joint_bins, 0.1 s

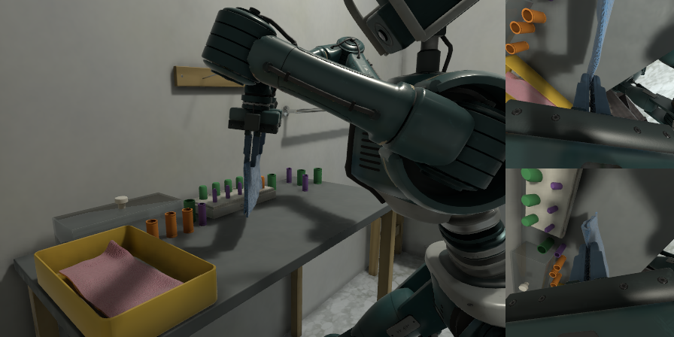R joints -18 131 27 120 -59 68 131, 389 -275 203, 14 1 -99, -99 -3 -14, 4. L joints 115 0 -92 91 -72 88 2, 377 -89 203, 13 0 -99, -99 -3 -13, 4. Torso joints 288. Base. Camera 230 686 345, 18 -96 -20, -98 -17 -2

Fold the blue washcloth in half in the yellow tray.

128 128 128 128 128 128 128 0 128 128 128 128 128 128 128 0 128 128 128 140
